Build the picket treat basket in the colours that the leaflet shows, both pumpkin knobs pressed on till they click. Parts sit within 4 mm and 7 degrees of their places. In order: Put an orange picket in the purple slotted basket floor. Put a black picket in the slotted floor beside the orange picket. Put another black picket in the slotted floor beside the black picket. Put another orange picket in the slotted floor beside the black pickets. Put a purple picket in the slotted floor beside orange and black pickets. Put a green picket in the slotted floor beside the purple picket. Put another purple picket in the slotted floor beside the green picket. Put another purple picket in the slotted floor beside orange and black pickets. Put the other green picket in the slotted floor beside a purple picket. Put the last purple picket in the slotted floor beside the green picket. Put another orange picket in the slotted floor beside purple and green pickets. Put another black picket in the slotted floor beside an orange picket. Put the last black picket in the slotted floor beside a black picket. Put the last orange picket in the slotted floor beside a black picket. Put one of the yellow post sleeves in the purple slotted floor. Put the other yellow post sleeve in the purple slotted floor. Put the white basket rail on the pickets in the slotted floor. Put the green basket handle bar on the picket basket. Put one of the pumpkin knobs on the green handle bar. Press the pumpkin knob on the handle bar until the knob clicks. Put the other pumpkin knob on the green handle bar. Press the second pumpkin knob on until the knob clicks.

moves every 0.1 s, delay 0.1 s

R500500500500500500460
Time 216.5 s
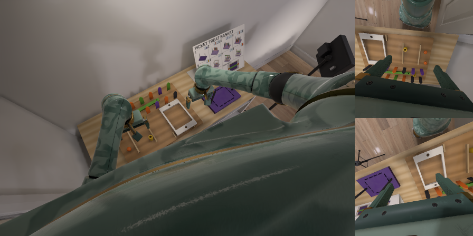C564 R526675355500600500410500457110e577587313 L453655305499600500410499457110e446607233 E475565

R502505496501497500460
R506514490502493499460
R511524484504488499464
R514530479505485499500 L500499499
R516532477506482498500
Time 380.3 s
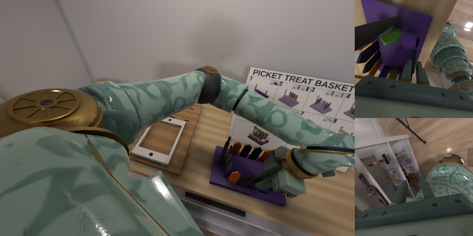C546 R562709183522575562463565434034e558598134 L562617294475597507469499405013e517556332 E554547

L501466502e500482505
L499455502e501473505
L498446503e499466507
L493446507500500500507
L483455518500500499500
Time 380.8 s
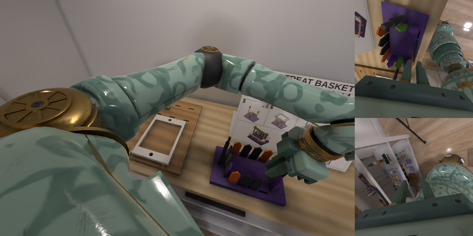C546 R562709183522575562463565434034e558597134 L561594296476597507469499405020e516542335 E554547

L472467530500500498500
L464482538499500498500
L461493541
L460499542499500499500
L460501542499500498500e442501523
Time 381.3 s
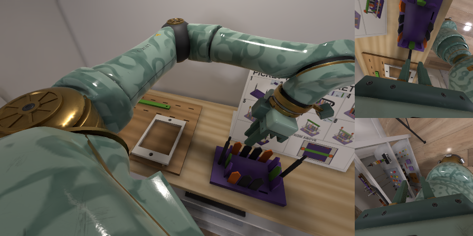C546 R562709183522575562463565434034e558597134 L544584314480598506469499405020e493535349 E554547

L459502543499500498500e441503518
L459502543500500498500
L460503542500500498500
L460504542500500498500
L460506542499500498500
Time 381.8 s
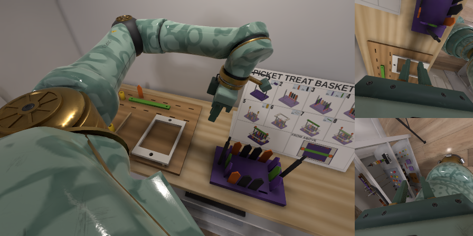C546 R562709183522575562463565434034e558598134 L523586336485599505468500405020e462536356 E554547

L460506542499500498500
L461507542500500498500
L461508542500500498500
L461509541500500498500
L461510541500500498500
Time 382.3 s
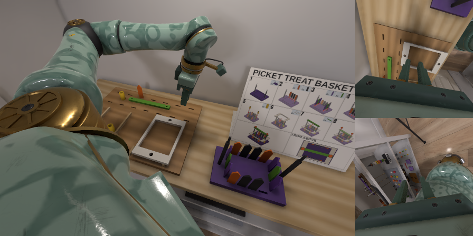C546 R562709183522575562463565434034e558598134 L502590358489599503468500405020e436537351 E554547

L461510541499500498500
L461510542499500498500
L462509542500500498500
L462509541500500498500
L462509541500500498500
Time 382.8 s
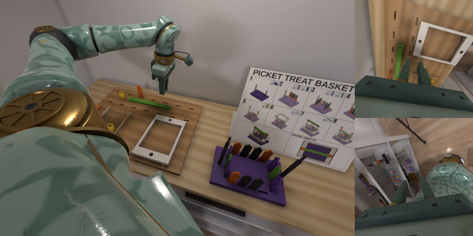C546 R562709183522575562463565434034e558598134 L482595380493600501468499405020e422539344 E554547

L462509542500500498500
L461509542500500497500
L462509542500500497500
L462510541500500498500
L464511540500500498500
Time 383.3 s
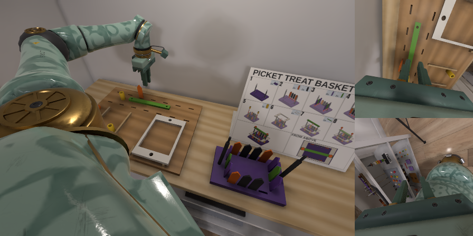C546 R562709183522575562463565434034e558598134 L461600402498600500468500405020e421539343 E554547

L470513534500500498500
L478516526
L488515515
L495513507
L499509503
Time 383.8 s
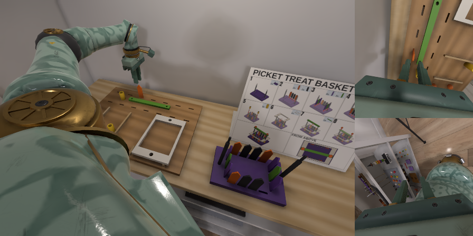C546 R562709183522575562463565434034e558598134 L451607413500600500468500405020e426540346 E554547

L500506501500500500500
L501503500
hold
hold
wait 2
L500509499
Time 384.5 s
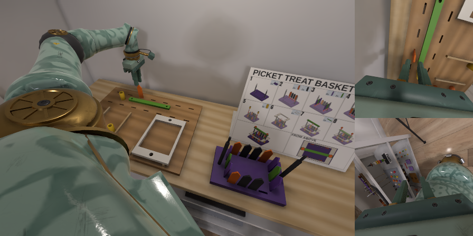C546 R562709183522575562463565434034e558598134 L451609414500600500468500405020e427541347 E554547

L501518499
L501521499
L500518499
L499511499
L500504500
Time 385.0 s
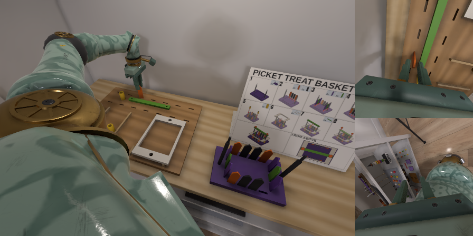C546 R562709183522575562463565434034e558598134 L451618413500600500468500405020e429543347 E554547

hold
hold
L500499499500500500480
hold
hold
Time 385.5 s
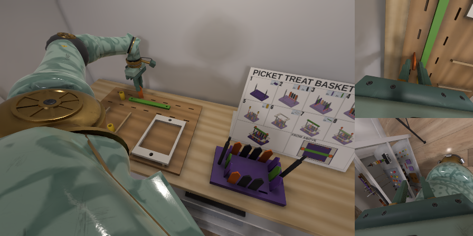C546 R562709183522575562463565434034e558598134 L451618413500600500468500405005e429543347 E554547

L500500500
L500498500
L500489500
L500477500
L499464500
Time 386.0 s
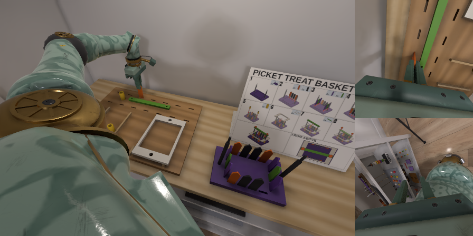C546 R562709183522575562463565434034e558598134 L451614413500600500468500405004e428542347 E554547

L501454499
L506449494
L512449487500500500500
L523460476
L532472466
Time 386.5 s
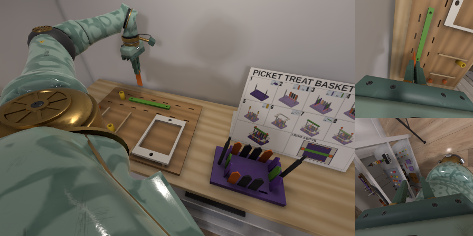C546 R562709183522575562463565434034e558598134 L456590408500600501468501405004e422538344 E554547

L538482460
L540487458
L540489458
L541489458
L541489457
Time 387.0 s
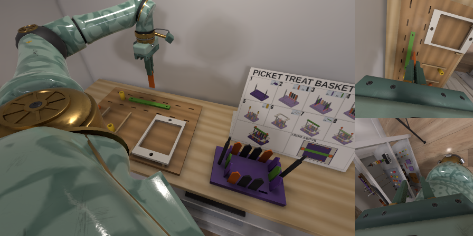C546 R562709183522575562463565434034e558598134 L476582388500600501468501405004e420537343 E554547

L540489457
L540490457
L541490458
Re500501500 L541489458e524494513
L541489458500500500500
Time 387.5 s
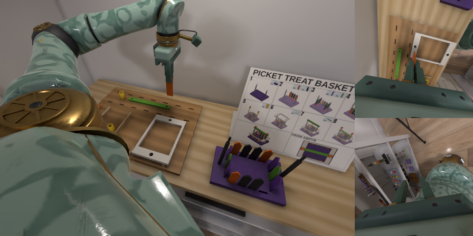C546 R562709183522575562463565434034e558598134 L497577366500600500468500405004e429537347 E554547

L541488458
L540489457
L540490458
L540491458
L540492458
